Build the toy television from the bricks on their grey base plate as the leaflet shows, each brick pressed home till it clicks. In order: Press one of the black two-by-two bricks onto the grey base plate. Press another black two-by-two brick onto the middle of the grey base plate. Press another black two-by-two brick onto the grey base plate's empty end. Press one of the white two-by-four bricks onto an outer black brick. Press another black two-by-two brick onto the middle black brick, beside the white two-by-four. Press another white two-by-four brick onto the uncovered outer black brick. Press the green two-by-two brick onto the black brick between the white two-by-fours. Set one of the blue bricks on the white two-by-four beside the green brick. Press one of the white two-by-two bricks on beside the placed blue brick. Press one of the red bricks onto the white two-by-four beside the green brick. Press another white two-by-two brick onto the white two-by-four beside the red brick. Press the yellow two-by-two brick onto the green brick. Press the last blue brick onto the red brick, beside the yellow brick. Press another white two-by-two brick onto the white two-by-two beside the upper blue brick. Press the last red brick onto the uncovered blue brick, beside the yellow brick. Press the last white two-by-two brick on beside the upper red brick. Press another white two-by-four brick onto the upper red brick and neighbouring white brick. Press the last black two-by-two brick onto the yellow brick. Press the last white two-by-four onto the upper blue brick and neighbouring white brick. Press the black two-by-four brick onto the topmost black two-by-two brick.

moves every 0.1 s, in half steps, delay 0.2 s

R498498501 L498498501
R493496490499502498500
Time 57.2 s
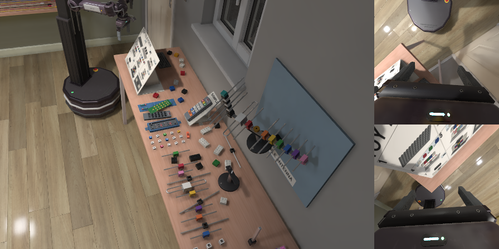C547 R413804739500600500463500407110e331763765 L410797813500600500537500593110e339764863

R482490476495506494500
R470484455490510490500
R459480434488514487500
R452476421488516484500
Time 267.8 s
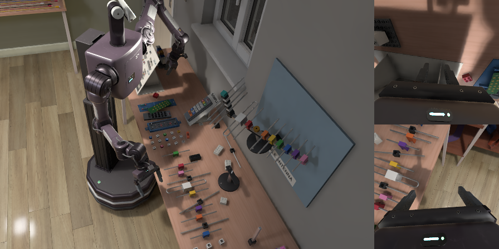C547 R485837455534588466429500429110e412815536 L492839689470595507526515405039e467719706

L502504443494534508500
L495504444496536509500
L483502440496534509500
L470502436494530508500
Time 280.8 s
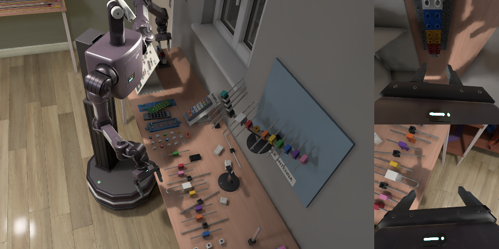C547 R484837454534588466429500429110e412815536 L488832739518590460596493528050e448722707

L557508419509528482500
L557508419509528482500
L557506419511528483500
L557508419513528484500
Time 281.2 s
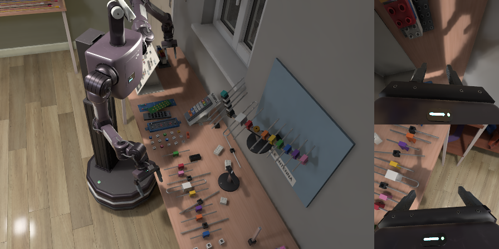C547 R485837455534588466429500429110e412815536 L501834721521590462598480506050e443719706

L557508419513528484500
L557508419513526484500
L554508420514526485500e514516507
L556506421515526483500
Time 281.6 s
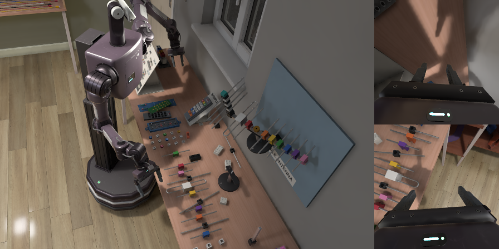C547 R485837455534588466429500429110e412815536 L514836703524591465593469482050e445719706

L554506424514524485500
L546506431513520487500
L534504450512516490500
L521502468507510495500
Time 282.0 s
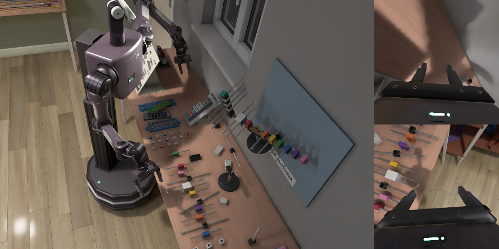C547 R485837455534588466429500429110e412814536 L527838686528591470584462461050e450723707

L508500484504504497500
L501498494
hold
hold
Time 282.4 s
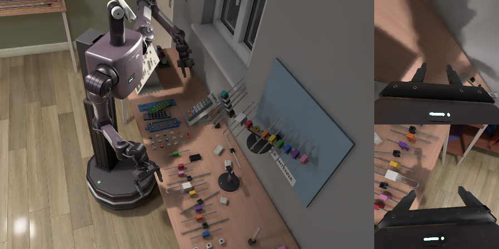C547 R485837455534588466429500429110e412814536 L531839680530592473580461454050e455724708

hold
B500496500
B501490500
B502483500
B503475500
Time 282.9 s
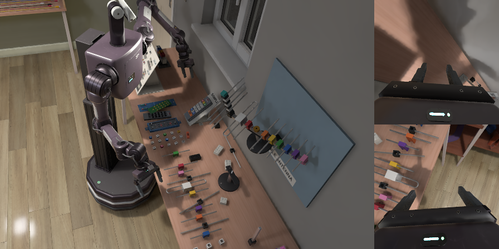C547 R484837454534587466429500429110e412814536 L531839679530592473580461454050e454724708

B503468500
B504462500
B504457500
B505451500
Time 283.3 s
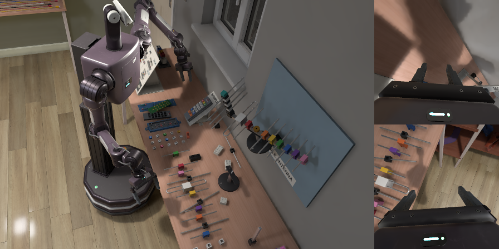C547 R481837442534588466429500429110e409814526 L528839667530592473580461454050e451724698

B506446500
B506442500
B506439500
B507436500
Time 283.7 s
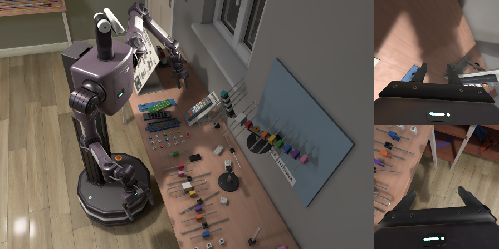C547 R475837420534587466429500429110e403814505 L521839646530592473580461454050e445724677

B507433501
B507432501
B507431500
B508430500
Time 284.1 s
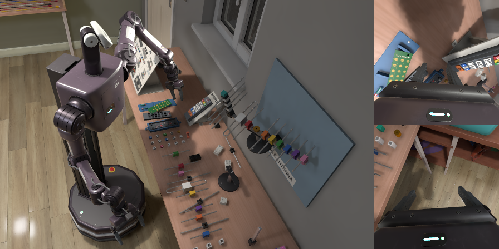C547 R467837392534588466429500429110e395814477 L513839617530592473580461454050e437724649

B507431500
B507433500
B507435500
B507437500
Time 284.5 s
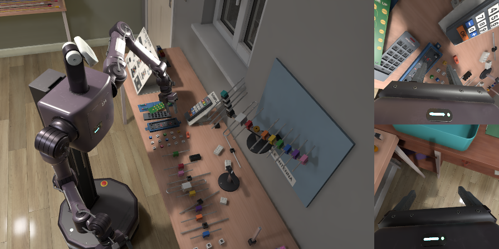C547 R458837361534588466429500429110e386814447 L504839587530592473580461454050e429724619

B506440500
B505445500
B505451500
B505455500
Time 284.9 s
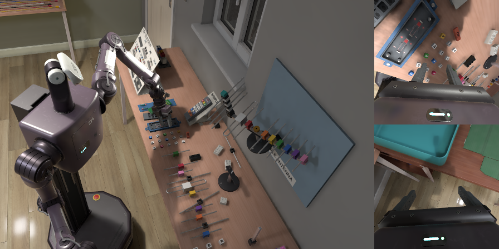C547 R450837335534588466429500429110e378814419 L496839560530592473580461454050e421724591

B504461500
B503467500
B503474500
B502480500
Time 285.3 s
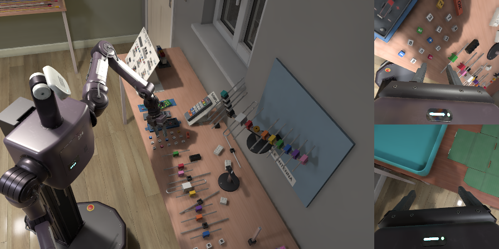C547 R445837316534588466429500429110e373814400 L491838542530592474580461454050e415724572

B501487500
hold
hold
hold
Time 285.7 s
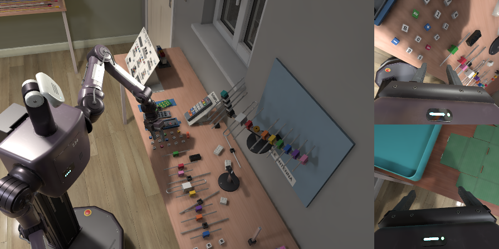C547 R443837308534588466429500429110e370814391 L489838534530592474580461454050e412724563

hold
hold
hold
L513498484502504496500
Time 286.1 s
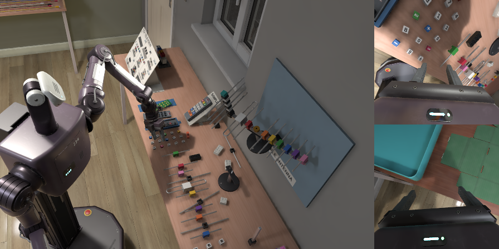C547 R443837309534588466429500429110e370814391 L489839535530592473580461454050e412724563

L531502471506510492500
L549504453510518489500
L563504438512524486500
L571504431515524483500
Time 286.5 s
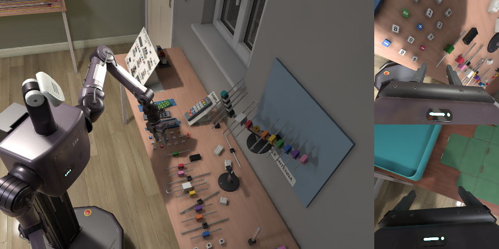C547 R443837309534588466429500429110e370814391 L494839530532591475576459449050e415726563

L575502428517526484500
L573502427517526484500
L573504427519524485500
L573504427520524488500
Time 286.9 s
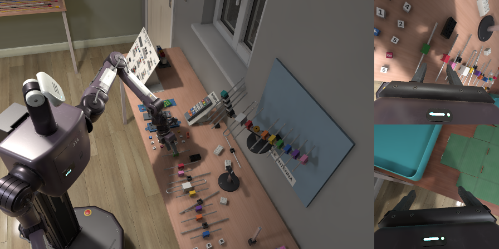C547 R443837309534588466429500429110e370814390 L510840515538590478558459430050e430732562

L575504428520526488500
L575504428521526486500
L575504428522524487500
L575502428522522488500e582534440
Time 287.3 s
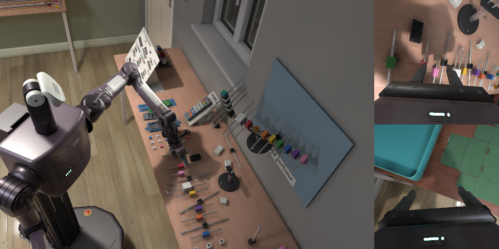C547 R443837309534588466429500429110e370814391 L528842499543589484539465415050e448742557

L572502429523522489500
L575502428524522488500
L572506429525522490500
L574502430524522492500
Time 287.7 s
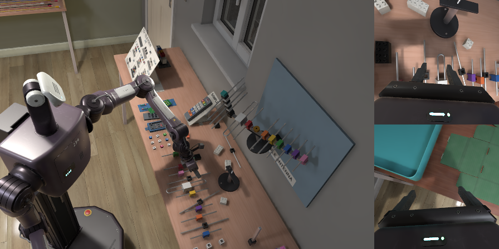C547 R443837309534588466429500429110e370814391 L545843482548587491520479404050e465750544

L575500431522522493500
L576500433516526499500
L575502435509528505500
L570506441506526505500
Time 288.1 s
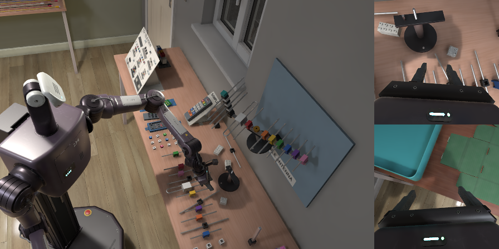C547 R443837309534588466429500429110e370814391 L562845467551586497502495400050e479756525

L561516450505524503500
L538524470502514501500
L512528490
L499518502
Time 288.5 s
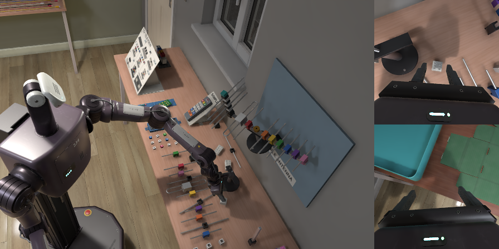C547 R443837309534588466429500429110e370814391 L578848454547588492483500401050e487758502

hold
L496500503
hold
hold
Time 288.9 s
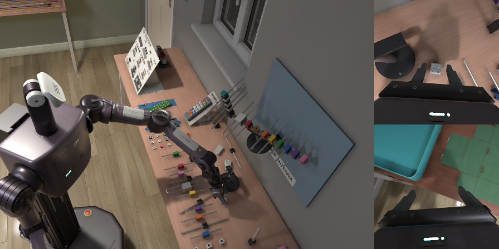C547 R443837309534588466429500429110e370814391 L578851454547588492483500402050e487760497

hold
hold
L496496503
hold
hold
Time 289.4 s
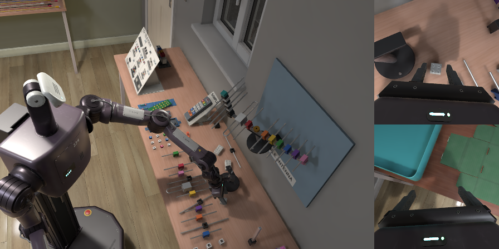C547 R443837309534588466429500429110e370814391 L578851454547588492483500402050e487760497

hold
L497514501501508498500
L497528501501514498500
L495532502
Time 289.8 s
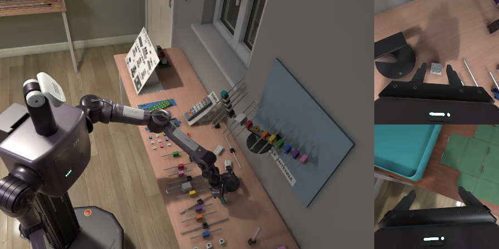C547 R443837309534588466429500429110e370814391 L579851454547588491482500402050e487760498

L496526500
L496516500
L497502501500500500500
hold
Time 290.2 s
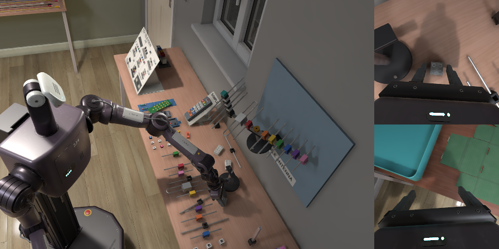C547 R443837309534588466429500429110e370814391 L578858454547588489477500403050e486764495

L497496501500500500470
hold
hold
hold
hold
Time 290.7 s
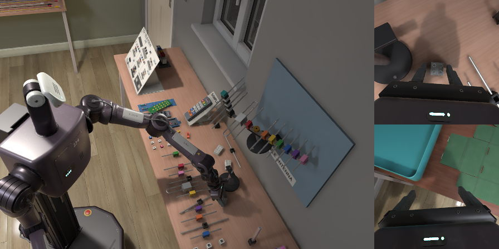C547 R443837309534588466429500429110e370814391 L578859454547588489477500403050e486764495

hold
hold
hold
L496476500
L495454502
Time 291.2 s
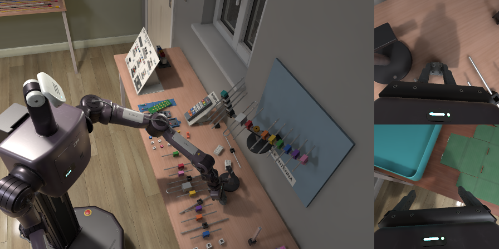C547 R443837309534588466429500429110e370814391 L578858454547588489477500403030e486764495

L484436510499496502500e503462542
L464434518496492503500e501460561
L440450530493482505500
L418474542491472509500
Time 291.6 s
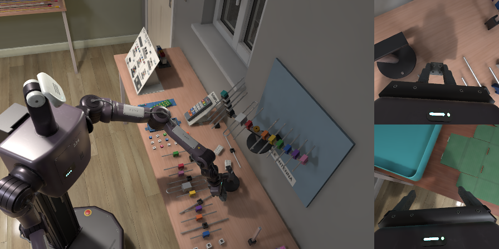C547 R443837309534588466429500429110e370814391 L576848456547588489479500402030e487759501

L406490549491468509500
L402494551490466511500
L400496551491466513500
L400496551491468513500
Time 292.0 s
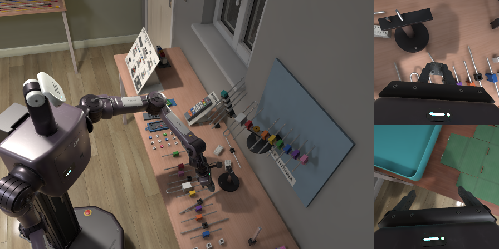C547 R443837309534588466429500429110e370814391 L558843465544590493500492400030e482754521

L400498551494468512500
L400498551493468514500
L399496550493468514500
L398496551495468515500
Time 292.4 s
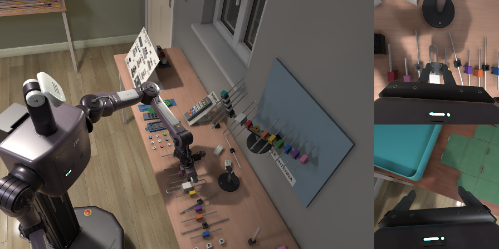C547 R443837309534588466429500429110e370814391 L536842476537593497525487404030e473753536

L400496551494468517500
L399498550494468517500
L399498550495470518500
L399496550495470518500
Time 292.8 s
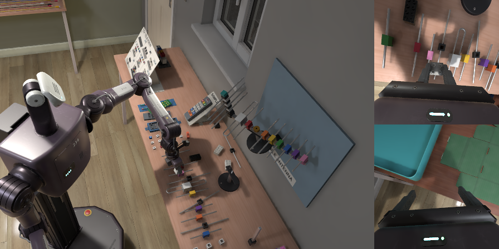C547 R443837309534588466429500429110e370814391 L515841488526596500549486414030e462749547

L400494548495470518500
L400494548497470519500
L402496547497472519500
L412496541497476519500e448474523
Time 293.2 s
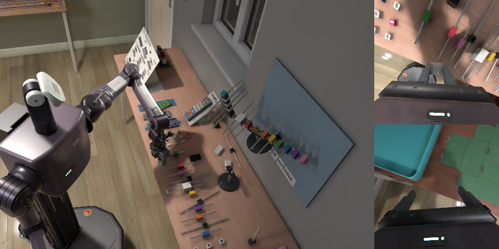C547 R443837309534588466429500429110e370814391 L492840499513599501569491428030e450743556

L433496531499480515500e461486516
L457496519500488509500
L478498509500494504500
hold
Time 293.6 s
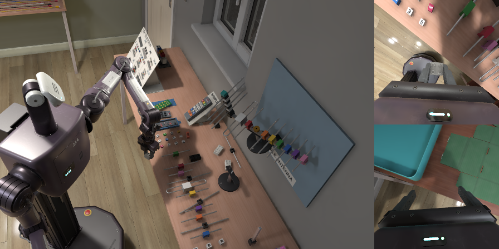C547 R443837309534587466429500429110e370815391 L475839507501600501581499442030e438737561

hold
hold
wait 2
B500504500
L498498499 B500510500
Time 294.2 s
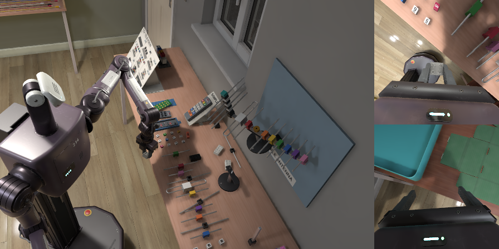C547 R443837309534588466429500429110e370814391 L474839508500600501582500443030e436736561

B501516500
B501522500
B501528500
B501534500
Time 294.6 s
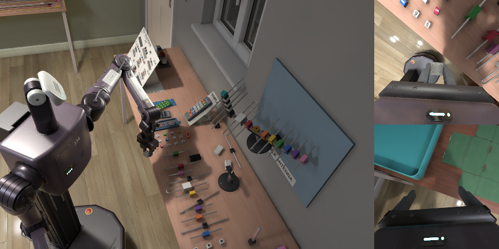C547 R444837312535588466429501429110e372814394 L475839511500600501582500443030e438736564

B502540501
B502544501
B502548500
R499498502 B502552500
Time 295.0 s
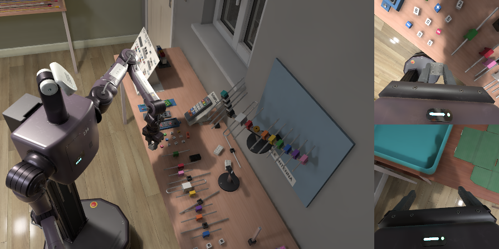C547 R450837326535588466430500429110e378814408 L481839524500600501582500443030e444736578

B502556500
B503558501
B503560501
B503561500
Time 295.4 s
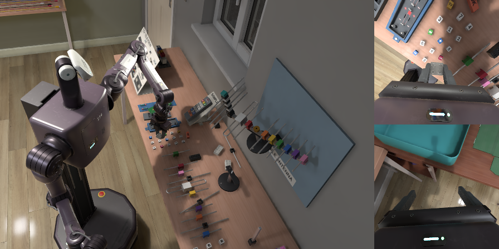C547 R460837347535588466430500429110e387814429 L491839546500600501582500443030e453736599

B502562500
B502562500
B503562501
B503561501
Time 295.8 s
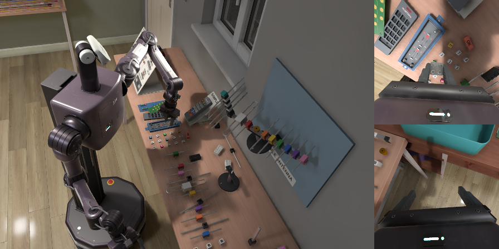C547 R472837372534588466430500429110e399814454 L502839571500600501582500443030e465736624

B502558500
B502555500
B502552500
B502548500
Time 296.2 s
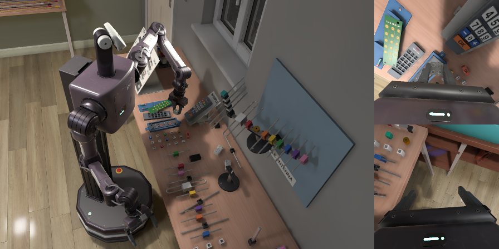C547 R483837398534588466430500429110e410814479 L514839596500600500582500443030e476736649

B502544500
B502539501
B501533501
B501527500
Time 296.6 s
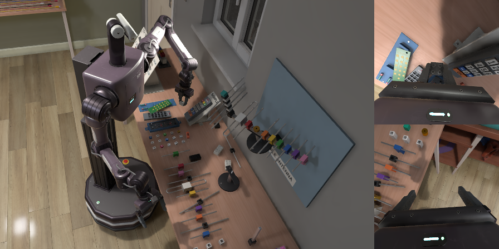C547 R492837418535588466430500429110e419814499 L522839616500600500582500443030e485736669

B501522500
B501516500
B500510500
hold
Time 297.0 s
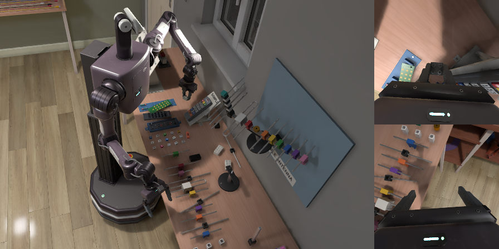C547 R497837429535588466430500429110e424814511 L527839628500600500583500443030e490736681

hold
hold
hold
hold
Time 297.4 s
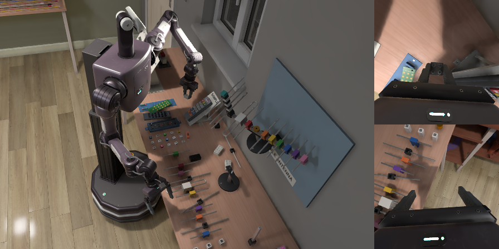C547 R498837432535588466430500429110e425814513 L528839631500600501582500443030e491736684

hold
hold
hold
L497498501
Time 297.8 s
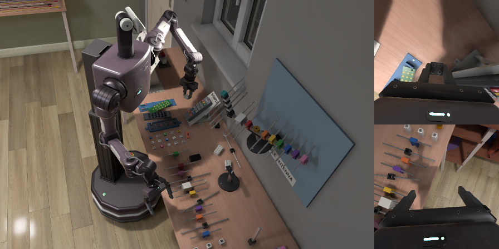C547 R498837432535588466430500429110e425814513 L528839630500600501583500444030e490736684

L492496516502496501500
L483494536504490502500
L473492561508484502500
L465492581513480502500
